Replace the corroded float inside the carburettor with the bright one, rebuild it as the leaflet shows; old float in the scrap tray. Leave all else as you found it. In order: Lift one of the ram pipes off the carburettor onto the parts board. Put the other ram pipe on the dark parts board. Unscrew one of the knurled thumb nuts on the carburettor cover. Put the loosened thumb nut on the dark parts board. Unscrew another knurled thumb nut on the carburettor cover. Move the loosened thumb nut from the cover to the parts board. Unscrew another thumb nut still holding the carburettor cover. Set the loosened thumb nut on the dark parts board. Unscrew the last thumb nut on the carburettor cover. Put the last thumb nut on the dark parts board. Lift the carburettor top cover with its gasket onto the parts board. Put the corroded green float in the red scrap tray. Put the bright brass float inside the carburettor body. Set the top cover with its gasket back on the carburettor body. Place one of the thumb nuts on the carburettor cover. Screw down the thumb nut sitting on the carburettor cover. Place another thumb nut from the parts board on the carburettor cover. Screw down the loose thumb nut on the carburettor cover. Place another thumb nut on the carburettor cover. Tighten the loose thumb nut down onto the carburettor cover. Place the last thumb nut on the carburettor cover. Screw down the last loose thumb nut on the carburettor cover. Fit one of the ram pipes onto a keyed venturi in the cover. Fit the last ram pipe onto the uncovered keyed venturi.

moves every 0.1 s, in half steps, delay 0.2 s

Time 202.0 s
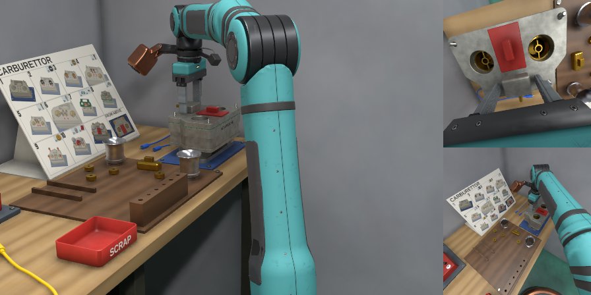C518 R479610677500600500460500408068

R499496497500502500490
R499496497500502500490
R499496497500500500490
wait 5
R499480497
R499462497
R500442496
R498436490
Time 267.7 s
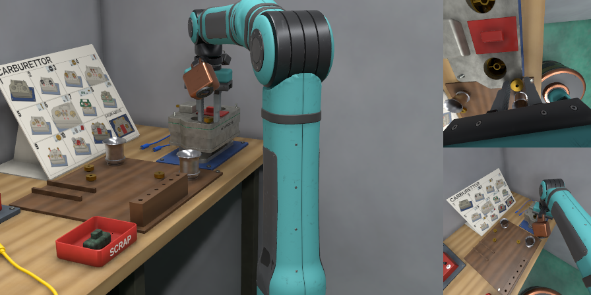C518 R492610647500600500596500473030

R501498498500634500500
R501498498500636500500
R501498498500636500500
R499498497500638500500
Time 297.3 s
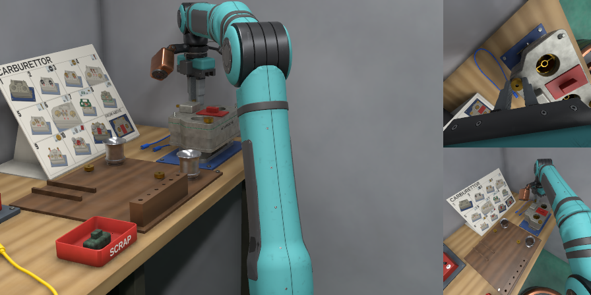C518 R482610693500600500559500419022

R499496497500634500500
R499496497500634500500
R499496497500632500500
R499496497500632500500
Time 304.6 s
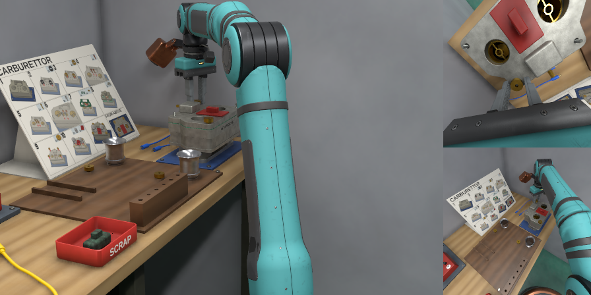C518 R482610693500600500432500427030

R499498497500368500500
R499498497500368500500
R499498497500368500500
R499496497498366499500
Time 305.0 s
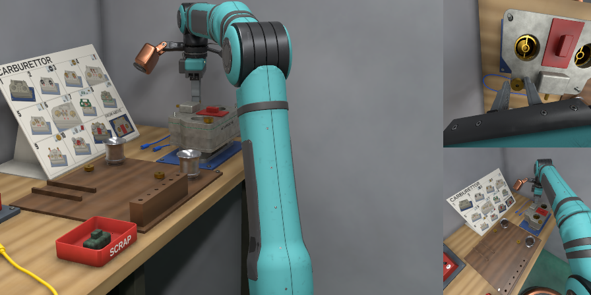C518 R482610693500600501504501400030

R499498497498366499500
R499496497498374499500
R499498497500410500500
R499496497500460500470
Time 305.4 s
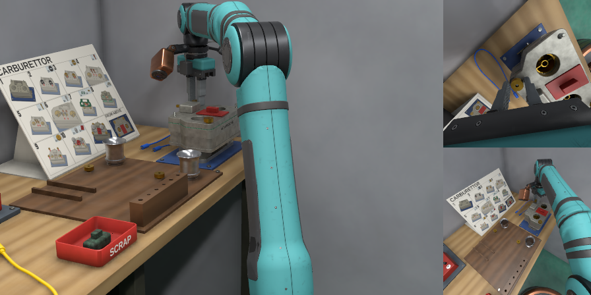C518 R482610693500600500573500432030

R499496497501530498500
R499496497501584498500
R499496497500620500500
R499496497500632500500
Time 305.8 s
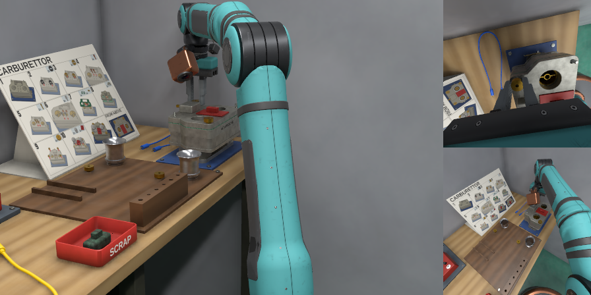C518 R482610693500600500592500460022

R499496497500634500500
R499496497500634500500
R499496497500632500500
R499496497500632500500
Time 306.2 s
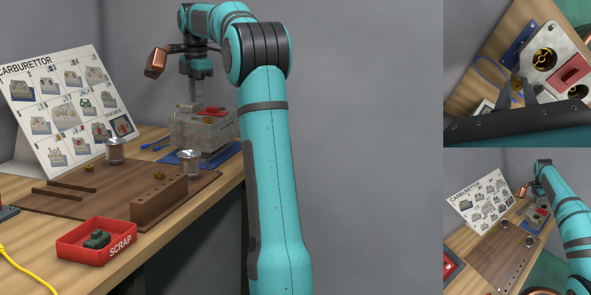C518 R482610693500600500542500409022

R499496497500632500500
R499496497500634500500
R499496497500634500500
R499496497500626500500
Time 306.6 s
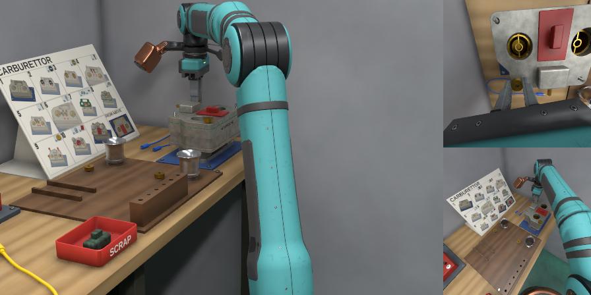C518 R482610693500600500466500406022

R499496497500590500500
R499496497500540500510
R499496497500472500508
R499496497500416500500
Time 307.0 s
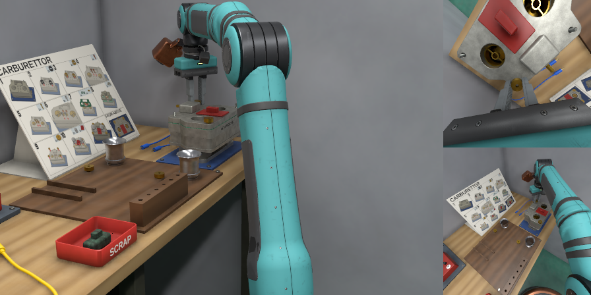C518 R482610693500600500412500452022

R499498497500380500500
R499498497500368500500
R499498497500368500500
R501496498500368500500
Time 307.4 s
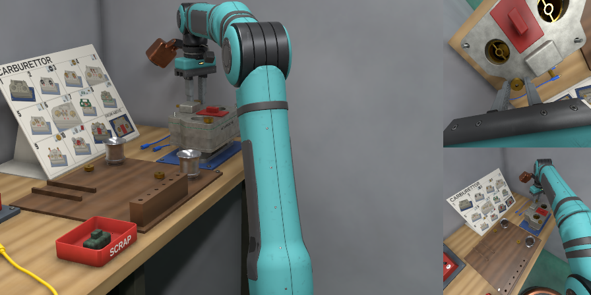C518 R482610693500600500432500427030

R502496496500366500500
R502496496500366500500
R499498497500366500500
R499498497500368500500
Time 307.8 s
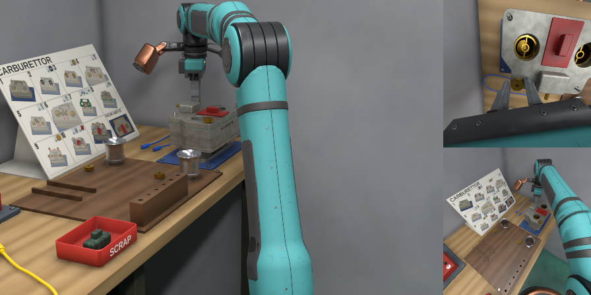C518 R482610693500600500503500400030

R499498497498368499500
R499496497498374499500
R499496497498410499500
hold
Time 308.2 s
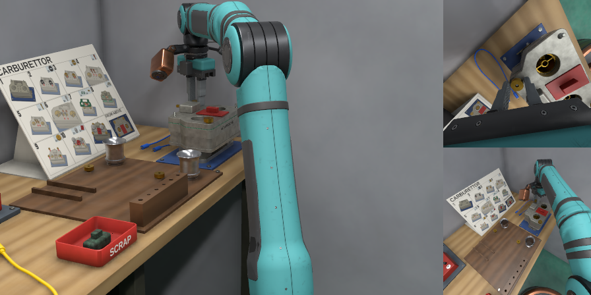C518 R482610693500600501573501432030

R499498497500486500500
hold
hold
hold
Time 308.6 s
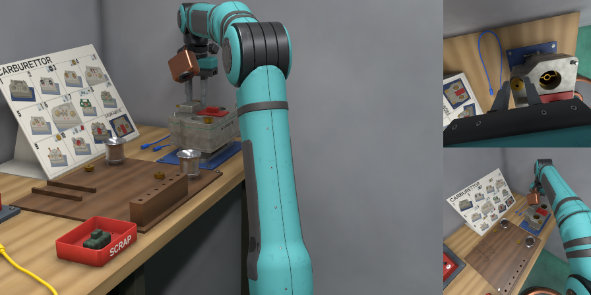C518 R482610693500600500594500465030

R499496497501544498470
R499496497500588500500
R499496497500622500500
R499496497500632500500
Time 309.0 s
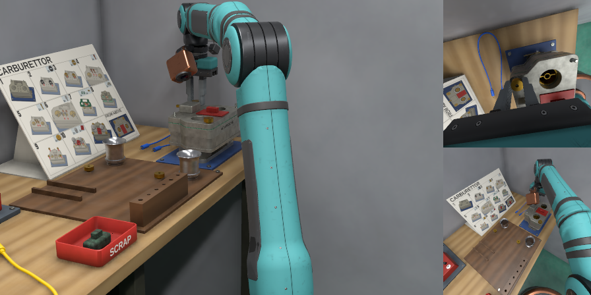C518 R482610693500600500589500455023

R499496497500632500500
R499496497500634500500
R499496497500634500500
R499496497500634500500
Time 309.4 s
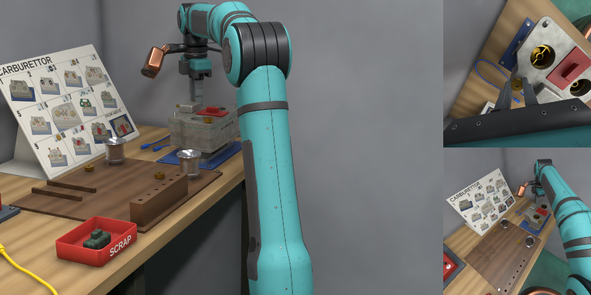C518 R482610693500600500533500406022

R499496497500632500500
R499496497500632500500
R499496497500632500500
R499496497500626500500
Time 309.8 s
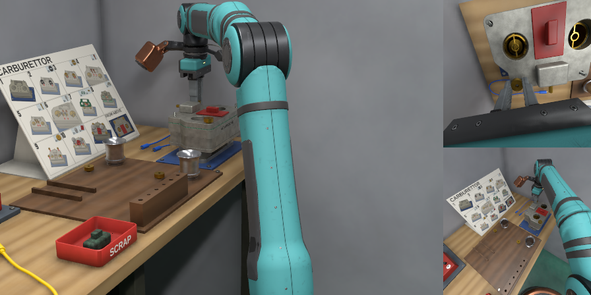C518 R482610693500600500457500410022

R499496497500590500500
R499496497500540500510
R499496497500472500508
R499496497500418500500
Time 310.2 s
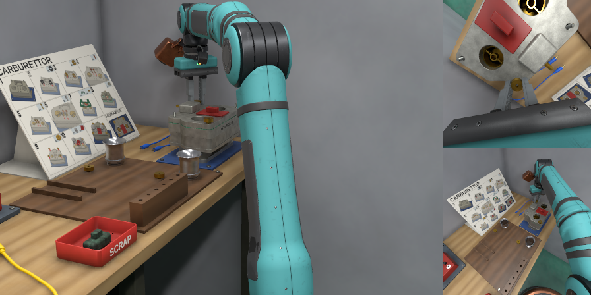C518 R482610693500600500411500455026

R499498497500382500500
R499498497500368500500
R499498497500366500500
R501496498500366500500
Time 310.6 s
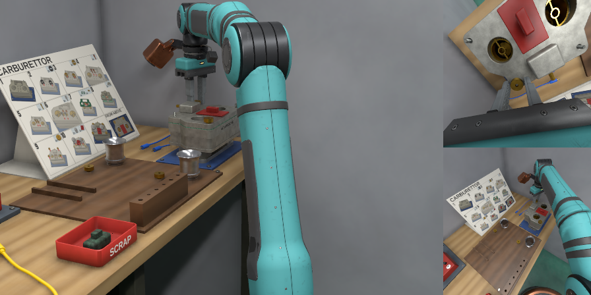C518 R482610693500600500439500421030

R502496496500368500500
R502496496500368500500
R499498497500368500500
R499498497500366500500
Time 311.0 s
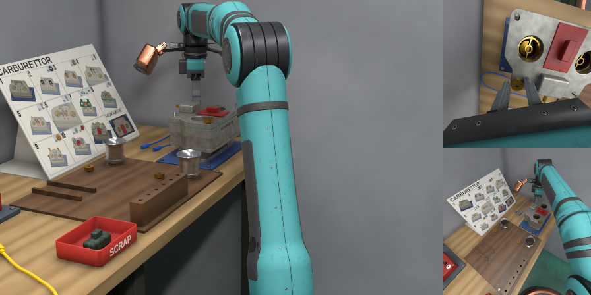C518 R482610693500600500513500401030

R499498497500366500500
R499496497498374499500
R499496497498410499500
R499496497501460498470
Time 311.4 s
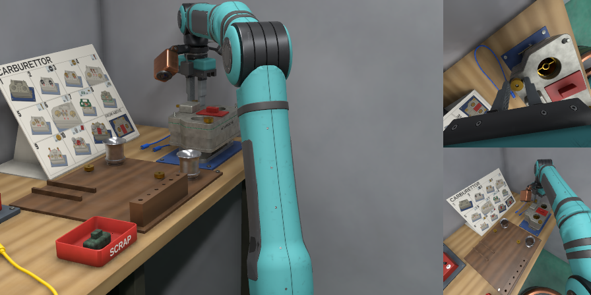C518 R482610693499600500579501439030

R499498497501528498500
R499496497500584500500
R499496497500620500500
R499496497500632500500
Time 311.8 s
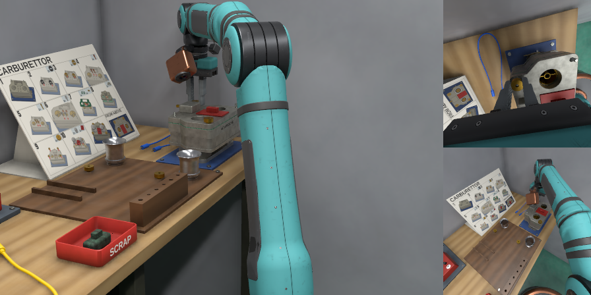C518 R482610693500600500589500455022

R499496497500634500500
R499496497500634500500
R499496497500634500500
R499496497500632500500
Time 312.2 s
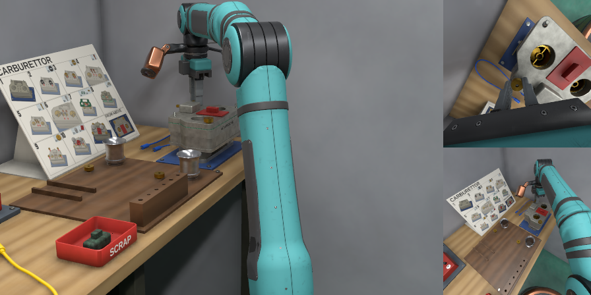C518 R482610693500600500533500406022

R499496497500632500500
R499496497500632500500
R499496497500634500500
R499496497500626500500
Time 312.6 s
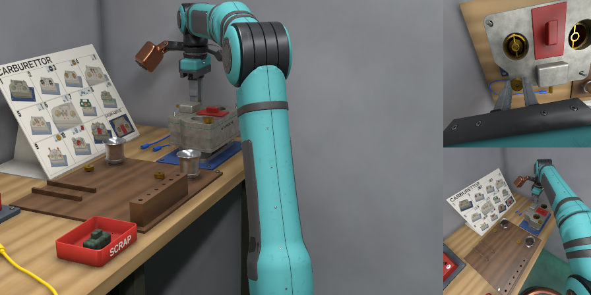C518 R482610693500600500457500410022

R499496497500590500500
R499496497500540500510
R499496497500472500508
R499496497500416500500
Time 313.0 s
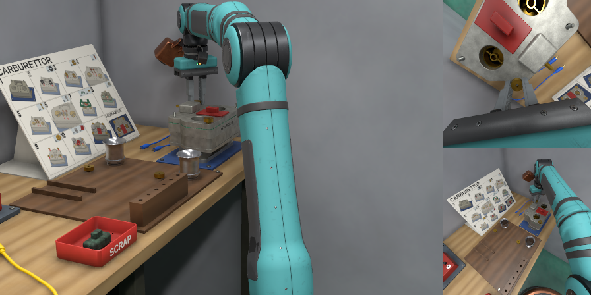C518 R482610693500600500410500455022

R499498497500382500500
R499498497500368500500
R499496497500366500500
R499496497500366500500
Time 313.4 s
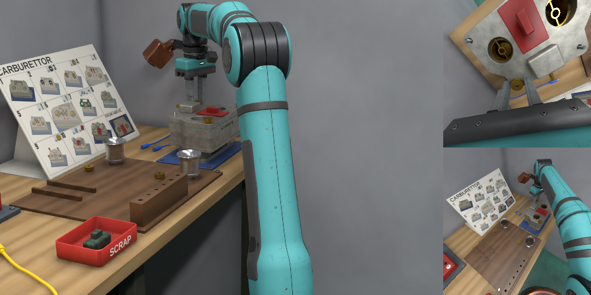C518 R482610693500600500439500421030

R501496498500368500500
R501498498500368500500
R501498498498368499500
R499498497498366499500
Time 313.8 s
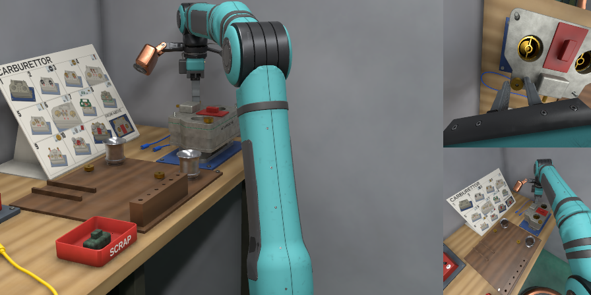C518 R482610693500600501513501401030

R499496497498366499500
R499496497500374500500
R500496496500410500500
hold
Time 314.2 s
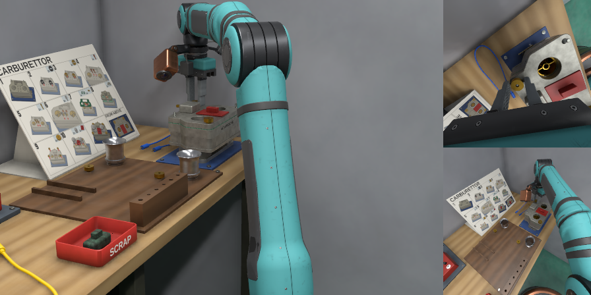C518 R482610693500600500579500439030

hold
hold
hold
R499498497500546500470
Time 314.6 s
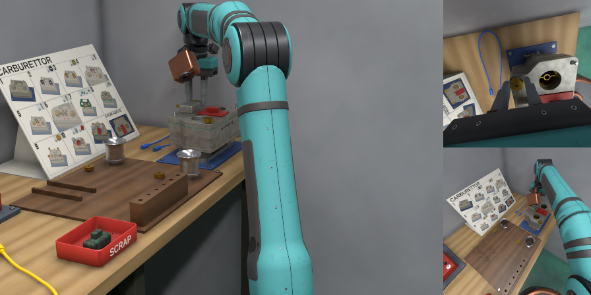C518 R482610693500600500594500466030

R499498497500590500500
R499498497500628500500
R499496497500636500500
R499496497500638500500
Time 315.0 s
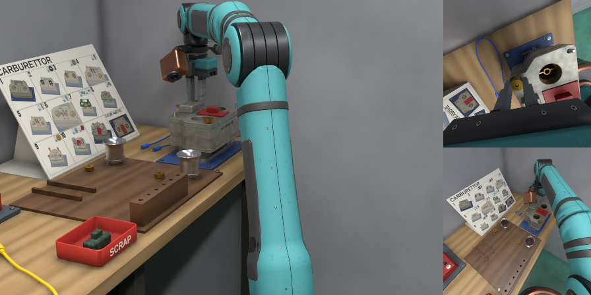C518 R482610693500600500579500439022

R499496497500638500500
R499496497500640500500
R499496497500640500500
R499496497500638500500
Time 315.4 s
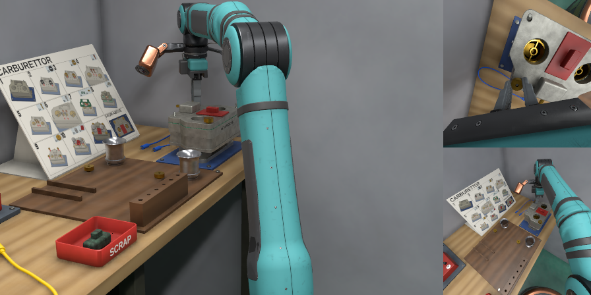C518 R482610693500600500510500401022

R499496497500638500500
R499496497500632500500
R500496496500596500500
hold
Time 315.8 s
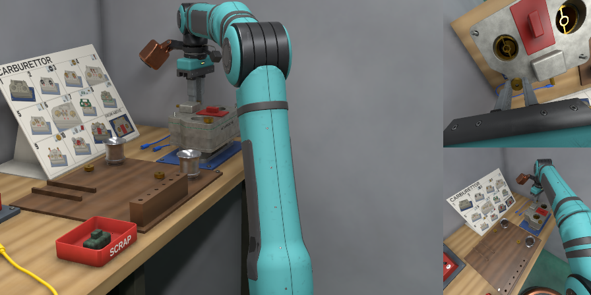C518 R482610693500600500435500424022

hold
hold
R499496497500506500500
hold
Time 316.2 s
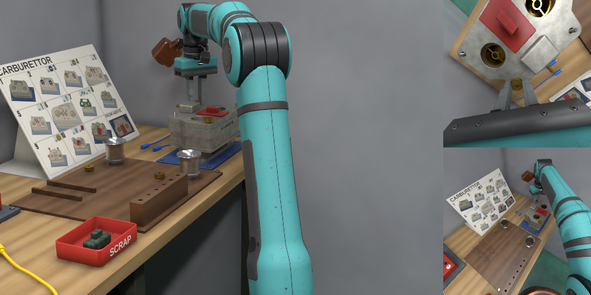C518 R482610693500600500416500446022

hold
R499496497500506500516
hold
hold
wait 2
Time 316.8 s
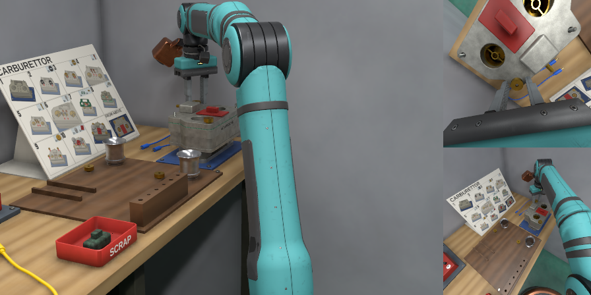C518 R482610693500600500415500448038

hold
R498472495500494500500
R492446489500488500500
R468420466502472501500
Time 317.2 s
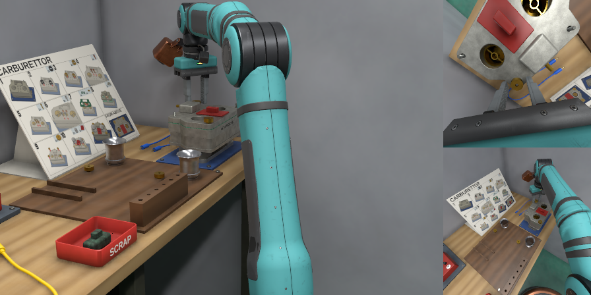C518 R482610693500600500414500449038

R439416439502458501500
R409434413502446501500
R391458395500442500500
R383482389500440500500
